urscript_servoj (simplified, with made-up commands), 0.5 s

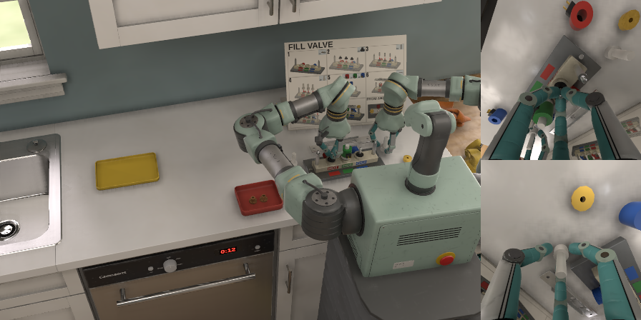R joints 95 31 -101 96 -116 97 97, 519 -147 21, 0 0 -100, -46 89 0, 31, tips 0 -23 146, 20 11 146, -21 11 147. L joints 85 22 -77 105 -137 128 108, 459 59 74, -1 0 -100, 32 95 0, 3, tips 0 9 146, 8 -5 146, -9 -5 146. Torso joints 370. Base. Camera -814 535 1312, 72 -10 -69, -16 -99 -2
right: servoj([1.6571, 0.5439, -1.7658, 1.6753, -2.0322, 1.6954, 1.6966])
right: rq_move(199)
right: set_thumb([0.000, -0.023, 0.146])
right: set_index([0.020, 0.011, 0.146])
right: set_middle([-0.021, 0.011, 0.147])
left: servoj([1.4807, 0.3801, -1.3369, 1.8316, -2.3970, 2.2338, 1.8871])
left: rq_move(250)
left: set_thumb([0.000, 0.009, 0.146])
left: set_index([0.008, -0.005, 0.146])
left: set_middle([-0.009, -0.005, 0.146])
set_torso([0.370])
set_base([0.000, 0.000, 0.0000])

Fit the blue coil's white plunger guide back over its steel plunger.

right: servoj([1.6545, 0.5420, -1.7659, 1.6738, -2.0336, 1.6937, 1.6982])
right: rq_move(243)
right: set_thumb([0.000, -0.018, 0.147])
right: set_index([0.017, 0.010, 0.147])
right: set_middle([-0.016, 0.009, 0.147])
left: servoj([1.4827, 0.3788, -1.3369, 1.8300, -2.3958, 2.2348, 1.8866])
left: rq_move(231)
left: set_thumb([0.000, 0.014, 0.147])
left: set_index([0.012, -0.007, 0.147])
left: set_middle([-0.014, -0.008, 0.146])
set_base([0.000, 0.000, 0.0004])
